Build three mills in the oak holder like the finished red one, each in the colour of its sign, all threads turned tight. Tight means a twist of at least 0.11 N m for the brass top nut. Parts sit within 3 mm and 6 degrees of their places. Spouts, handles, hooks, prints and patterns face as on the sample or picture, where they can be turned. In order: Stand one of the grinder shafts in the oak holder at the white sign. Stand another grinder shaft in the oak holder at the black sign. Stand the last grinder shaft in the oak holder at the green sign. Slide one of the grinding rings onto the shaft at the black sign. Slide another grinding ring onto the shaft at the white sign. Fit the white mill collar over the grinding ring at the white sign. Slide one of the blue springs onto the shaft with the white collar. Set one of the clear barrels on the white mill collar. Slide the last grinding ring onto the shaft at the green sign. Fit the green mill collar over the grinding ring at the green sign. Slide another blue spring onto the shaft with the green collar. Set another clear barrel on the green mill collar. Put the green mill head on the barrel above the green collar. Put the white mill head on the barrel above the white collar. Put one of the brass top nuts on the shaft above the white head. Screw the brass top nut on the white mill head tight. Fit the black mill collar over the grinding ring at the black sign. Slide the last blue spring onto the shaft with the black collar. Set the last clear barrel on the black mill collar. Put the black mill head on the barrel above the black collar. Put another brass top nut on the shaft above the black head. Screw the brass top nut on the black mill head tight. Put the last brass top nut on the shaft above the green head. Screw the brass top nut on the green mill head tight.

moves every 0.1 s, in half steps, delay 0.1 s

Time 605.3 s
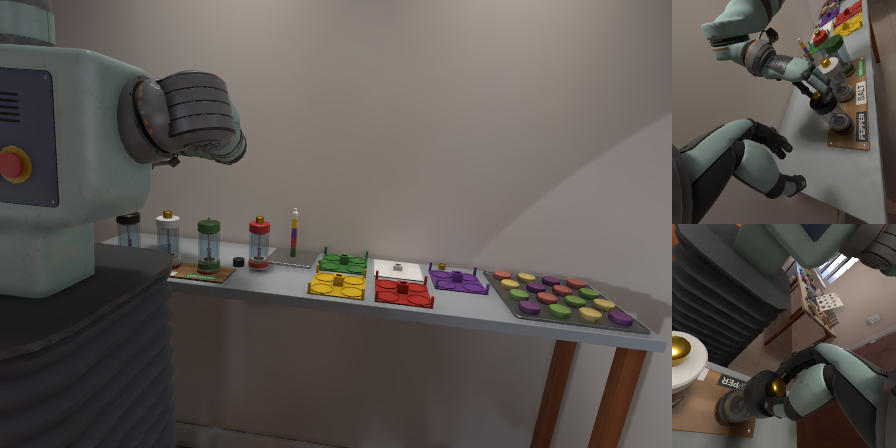C514 R369559491499600499460499408027t512520604i520559605m506559606e435511472 L333549493500600500428500431032t513483604i520438605m506438605e263474437

hold
hold
R504496497502500498500
hold
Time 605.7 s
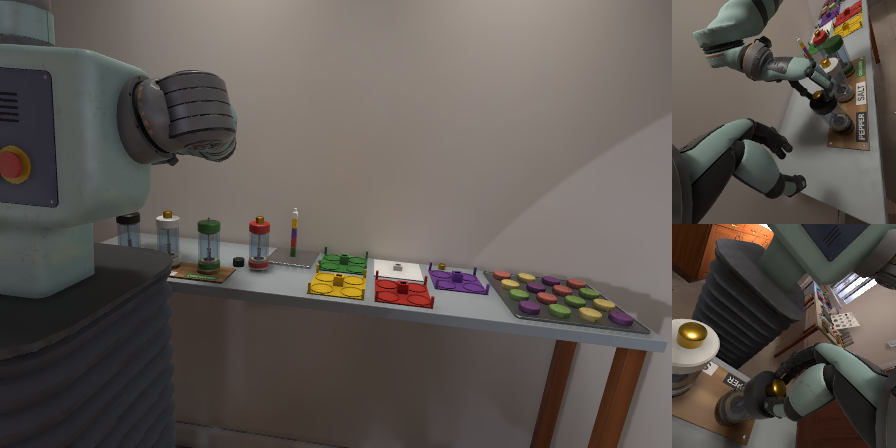C514 R370559491500600500467500406027t512520604i520559605m506559606e433511472 L334548493500600500428500431032t513483604i520438605m506438605e263474437

Rt501503500i500497500m500496500
R502498498t501506500i500495500m500494500
Ri500495500
R504498499t500505500i500495500m500494500
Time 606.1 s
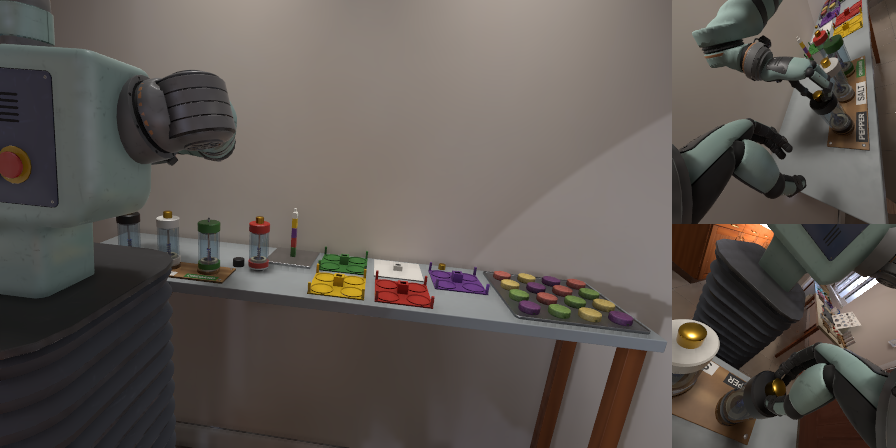C514 R369559491501600500467501406020t513523604i520556605m506555606e433510472 L333548493500600500428500431032t513483604i520438605m506438605e263474437

Rt500499500i500495500
R502498498t500503499i500498499m499498499
Rt501508498i499497499m499496498
Rt501514496i499497498m499495497
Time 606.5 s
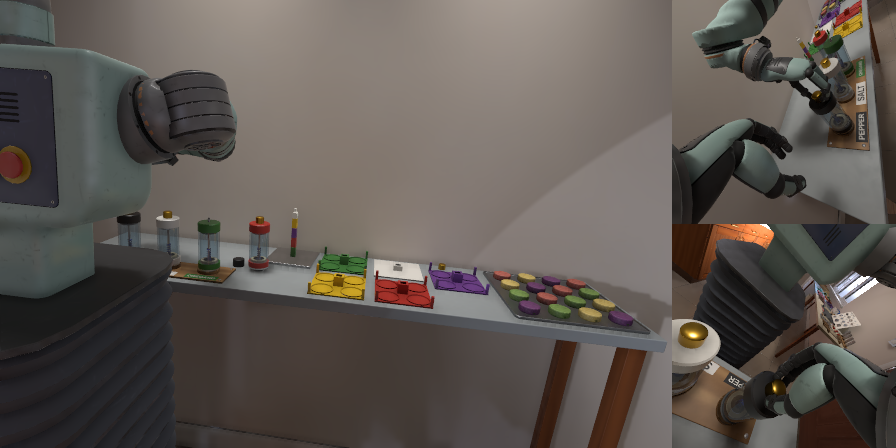C514 R370559491501600500467501406017t513523605i520553605m505553606e433510472 L333548493500600500428500431032t513483604i520438605m506438605e263474437

R502498498500506500500i499496498
R504498497500532500500t501513496i499494498m500494497
R504498497500562500500t501512497
R504498497500586500500
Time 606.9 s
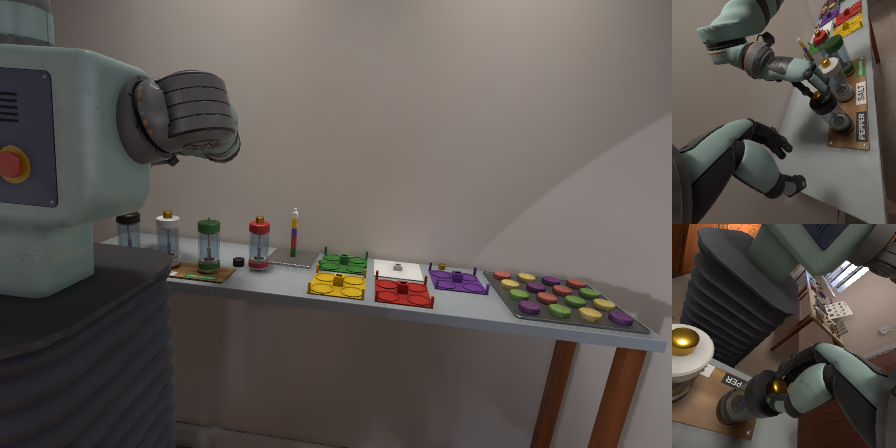C514 R369559492501600500452501413015t513525604i520553605m505553605e436511472 L333549493500600500428500431032t513483604i520438605m506438605e263474437

R504498497502602502500m500494498
R504498497502608502500
R502498498500608502500e576478496
R500498498500608502500
